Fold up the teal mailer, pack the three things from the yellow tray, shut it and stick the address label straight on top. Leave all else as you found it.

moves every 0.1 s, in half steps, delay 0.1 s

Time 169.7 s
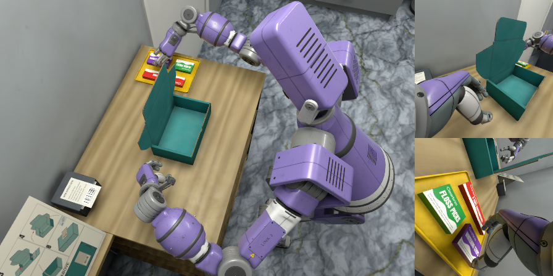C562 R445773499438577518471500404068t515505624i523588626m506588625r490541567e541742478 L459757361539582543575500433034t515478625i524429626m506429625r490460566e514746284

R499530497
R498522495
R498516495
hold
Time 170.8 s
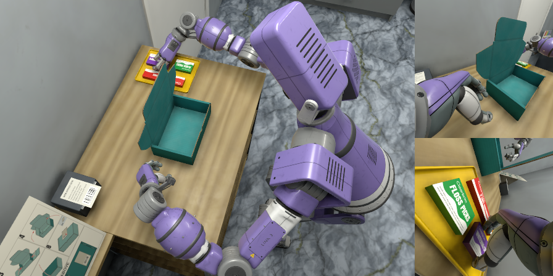C562 R445777498438577518471500404064t515508624i523588626m506586626r490541567e541743477 L459757361539582543575500433034t515478625i524429626m506429625r490460566e514746284

Rt500505500m500495500
Rt500505500i501496500m500495500
Rt500504500i501496500m500495500
Rt500504500i501496500m500495500
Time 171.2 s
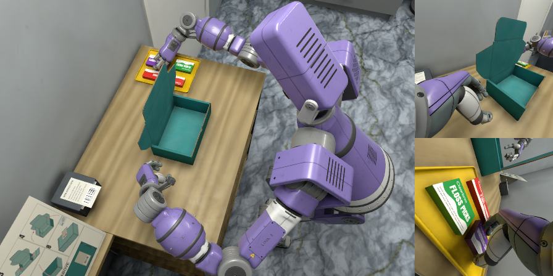C562 R445777498438577518471500404053t515513624i524582626m506580626r490541567e541743477 L459757361539582543575500433034t515478625i524429626m506429625r490460566e514746284

Rt500499500i500495500m501500500
Ri500495500
Ri500499500
Rt500506500m500496499r500500499
Rt500511500i500498500m499494499r500500497
Rt501513499i500495500m499493499
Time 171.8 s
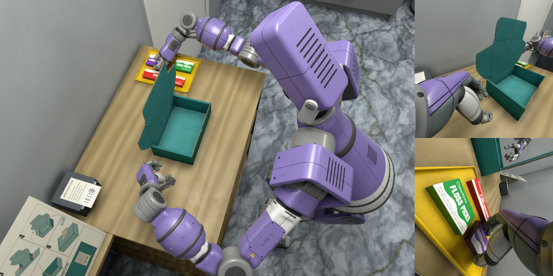C562 R445777498438577518471500404051t515514625i523582626m506579625r490541565e541743477 L459757361539582543575500433034t515478625i524429626m506429625r490460566e514746284

Rr500500497
Rt500512498i500493499m500493498r500500497
Rr500500497
Rm501494499r500500497
hold
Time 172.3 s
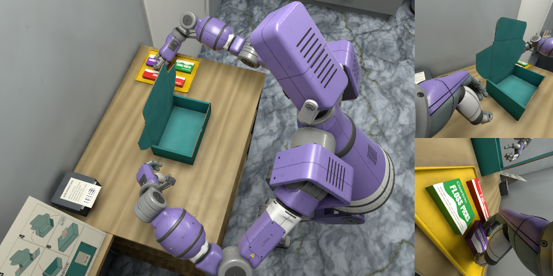C562 R445777498438577518471500404049t515515624i524581625m506577624r490541560e541743477 L459757361539582543575500433034t515478625i524429626m506429625r490460566e514746284

R498492499m501496500r500501497e497490497 L500490500e500496504
R498474499500500500500e494470493 L498472499501500503500e501484507
R498452499e493450490 L498454499e502470510
R500442500t501511499m500495499r500501498e495440491 L500446500e500460511
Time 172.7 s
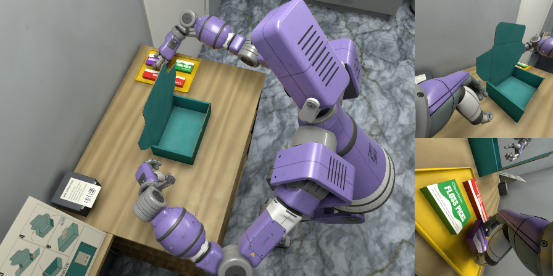C562 R444770498438576518471500404049t514515624i524581625m506578625r490542558e540738476 L459750360537582543575501433034t515478625i524429626m506429625r490460566e514743285

R500446500e495440491 L502448501e499460513
R500456500e494440489 L500456500e501462512
R501478498e493438486 L500476500e506468511
R501498498e494460489 L500496500499500497500e507484510
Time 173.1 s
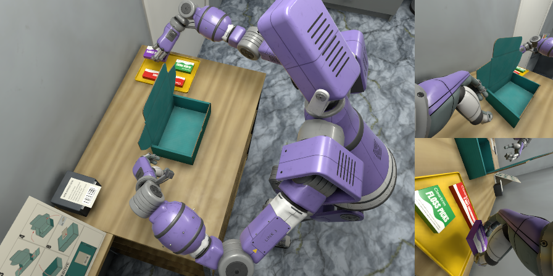C562 R445762498438576518471500404049t515515624i524581625m506577625r490542556e539725474 L459742361538582543574501433034t515478625i524429626m506429625r490460566e515735287

R500506500501500498500e495486496
Re498506499
R499494502
hold
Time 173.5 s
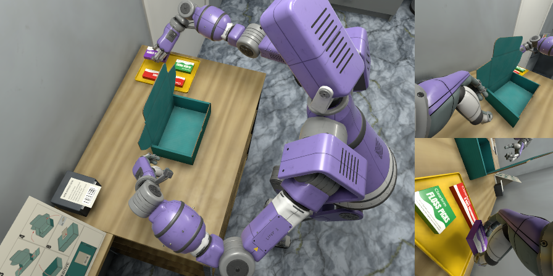C562 R445764498439577518471500404049t515515624i524581625m506577625r490542556e538724473 L459743361539582543575500433034t515478625i524429626m506429625r490460566e515735288

R503498497
R521494487
R541488477t502511499i499493500r500501500
R552486471
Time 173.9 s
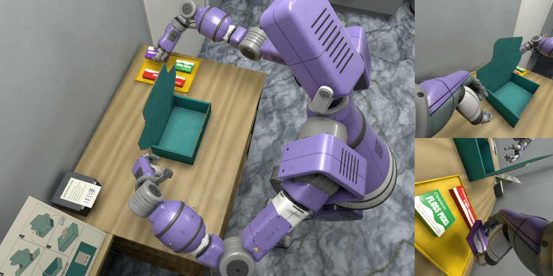C562 R449762496439577519471500404049t515515624i524581625m506577625r490543556e543732473 L459743361539582543575500433034t515478625i524429626m506429625r490460566e515735288

R559484465
R576484453
R591484442499500502500
R595484433
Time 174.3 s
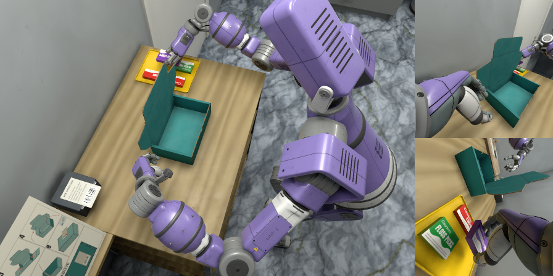C562 R464759486439576519471500404049t515515624i524581626m506577625r490543556e558748473 L459743361539582543575500433034t515478625i524429626m506429625r490460566e515735288

R596484427
R589486422
R581488416
R571488404e550538467
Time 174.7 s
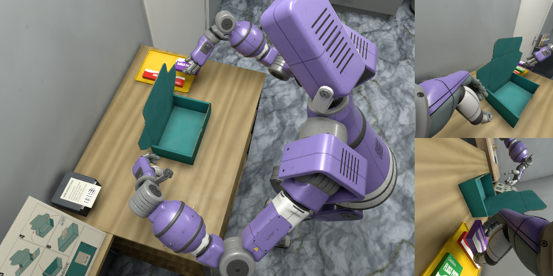C562 R483756470438576520470500404049t515515624i524581626m506577625r490543556e575758470 L459743361539582543575500433034t515478625i524429626m506429625r490460566e515735288

R548490397
R516494389
R488498385
R468498385e455516449
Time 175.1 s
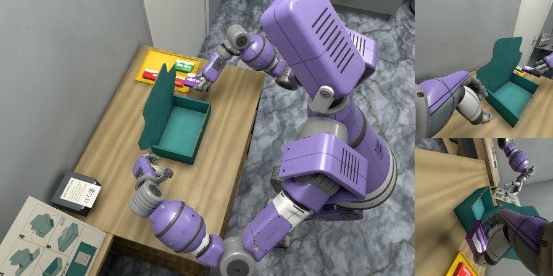C562 R487755445438576519471500404049t515515624i524581626m506577625r490543556e577764462 L459743361539582543575500433034t515478625i524429626m506429625r490460566e515735288

R460498384e445512441
R458500387e448508440
R458500387e451500448
R459502386e451490472
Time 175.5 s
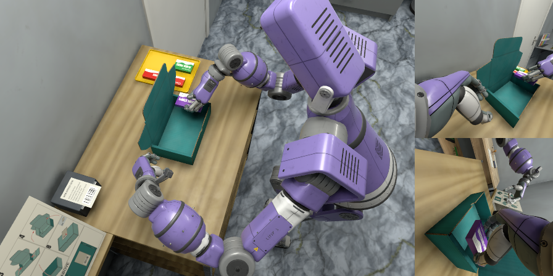C562 R480755425439577519471500404049t515515624i524581626m506577625r490543556e566765451 L459743361539582543575500433034t515478625i524429626m506429625r490460566e515735288

R455504388e449478497
R450518395e449472506
R453524414e455472504
R470520449e472482503
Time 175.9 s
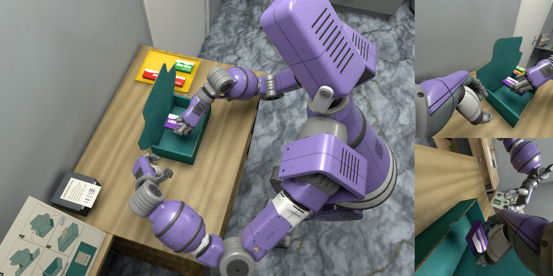C562 R470758403438576519471501404049t515515624i524581626m506577625r490543556e555760450 L459743361539582543575500433034t515478625i524429626m506429625r490460566e515735288

R489508484
hold
hold
hold
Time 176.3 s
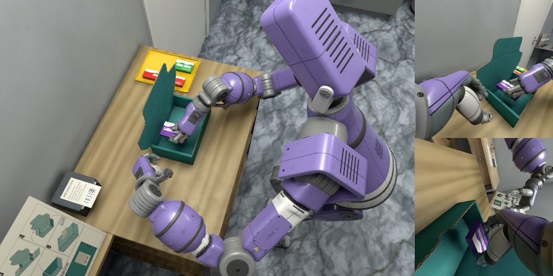C562 R469759401438576519471500404049t515515624i524581626m506577625r490543556e554760450 L459743361539582543575500433034t515478625i524429626m506429625r490460566e515735288

hold
R499496502
hold
hold
R502500501
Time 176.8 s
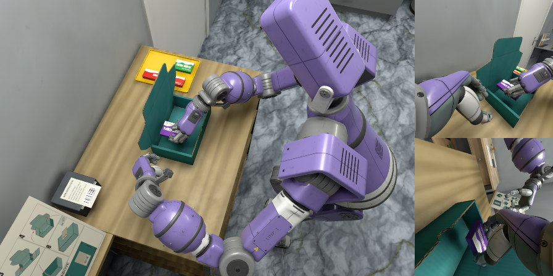C562 R469759401438576519471500404049t515515624i524581626m506577625r490543556e554760450 L459743360539582543575500433034t515478625i524429626m506429625r490460566e515735288

hold
hold
R498518499
R496544498
R497560497
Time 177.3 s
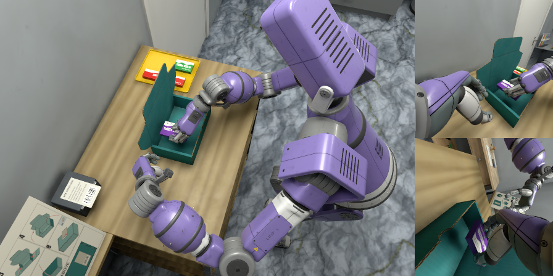C562 R469761401438576519471500404049t515515624i524581626m506577625r490543556e556761450 L459743360539582543575500433034t515478625i524429626m506429625r490460566e515735288

R499560497i498493499m501496500
R501548498
R500534500
R500524500
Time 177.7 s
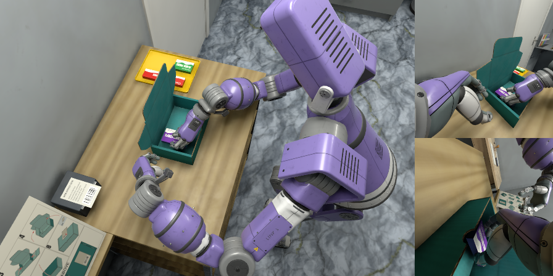C562 R468772401438576519471500404049t516515624i523581625m507577626r490543556e560763450 L459743361539582543575500433034t515478625i524429626m506429625r490460566e515735288

R500522500
R500516500
hold
hold
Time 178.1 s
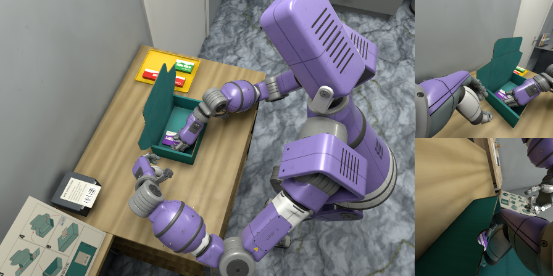C562 R468776401438576519471500404049t516515624i523581625m507577626r490543556e562764450 L459743361539582543575500433034t515478625i524429626m506429625r490460566e515735288

hold
R500504500
R500508500
R500508500
